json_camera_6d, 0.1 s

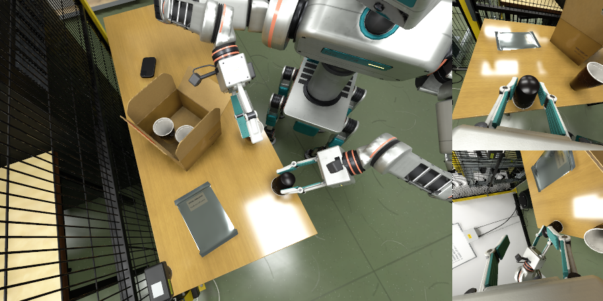R 60 -41 528, 31 93 20, -14 -17 98, 94. L 185 94 656, -74 33 59, -11 -92 38, 51. Camera 721, -3 -38 -92
{"right": {"position": [0.060, -0.041, 0.528], "rotation": [-0.939, 0.335, -0.079, -0.141, -0.166, 0.976], "gripper": 0.094}, "left": {"position": [0.185, 0.094, 0.656], "rotation": [-0.667, -0.217, -0.713, -0.108, -0.919, 0.380], "gripper": 0.051}}

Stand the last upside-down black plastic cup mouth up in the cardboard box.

{"right": {"position": [0.060, -0.041, 0.528], "rotation": [-0.939, 0.335, -0.079, -0.141, -0.166, 0.976], "gripper": 0.094}, "left": {"position": [0.185, 0.090, 0.645], "rotation": [-0.667, -0.216, -0.713, -0.108, -0.919, 0.379], "gripper": 0.051}}
